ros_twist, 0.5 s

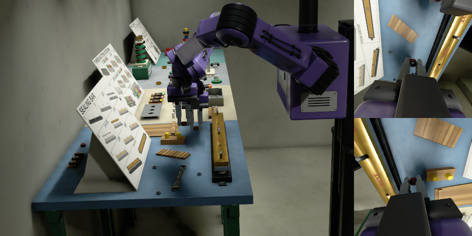R 429 -69 71, 1 0 -100, 100 2 1, 19. L 460 86 143, 0 1 -100, -100 -2 0, 19. Base. Camera 346 1603 655, 9 -95 -31, -100 -7 -6

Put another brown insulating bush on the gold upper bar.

right_twist: {linear: {x: -0.099, y: -0.174, z: 0.082}, angular: {x: 0.00, y: 0.00, z: 0.00}}
right_gripper: {position: 0.015}
left_twist: {linear: {x: -0.175, y: -0.121, z: -0.014}, angular: {x: -0.02, y: 0.01, z: -0.02}}
left_gripper: {position: 0.014}
cmd_vel: {linear: {x: 0.000, y: 0.000}, angular: {z: 0.000}}
